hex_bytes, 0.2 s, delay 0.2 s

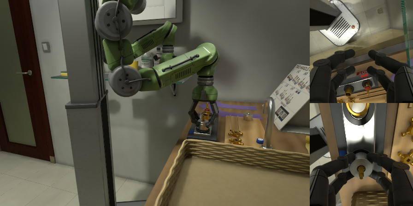R 186 271 709, 0 100 0, 94 0 -35, 20, tips 19 -18 145, 18 18 146, -18 19 146, -18 -19 146. L 66 154 1006, 0 100 0, 64 0 77, 24, tips 18 20 147, 18 -20 147, -18 -20 147, -18 20 147. Base. Camera 345, 0 26 97, 100 1 0

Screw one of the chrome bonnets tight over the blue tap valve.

8008037FC7FB80136ECB98037E380380081D80480081A8048007E6806800800800800800800CF4800800800800800800800800800800800800800800800
